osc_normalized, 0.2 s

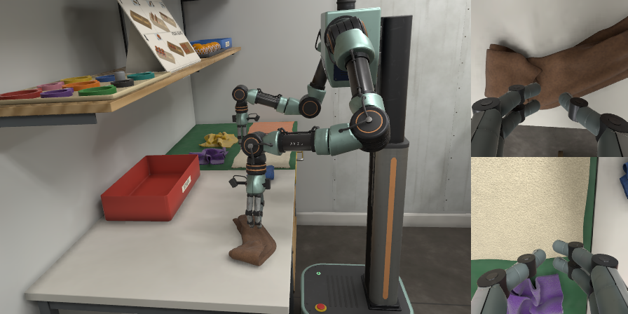R 485 -240 104, 0 0 -100, 1 100 0, 8, tips 0 -13 145, 12 12 147, -12 11 146. L 349 457 69, 2 16 -99, -13 -98 -16, 22, tips 0 20 145, 12 -19 146, -12 -19 146. Base. Camera 207 1479 630, 17 -93 -32, -98 -16 -7

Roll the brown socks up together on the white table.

[0.000, 0.002, 0.000, 0.000, 0.000, 0.000, 0.88, 0.000, 0.000, 0.000, 0.000, 0.000, 0.000, 0.000, 0.000, 0.000, 0.005, 0.051, 0.067, -0.166, 0.026, -0.015, 0.65, 0.000, 0.000, 0.000, 0.000, 0.000, 0.000, 0.000, 0.000, 0.000, 0.000, 0.000, 0.000]
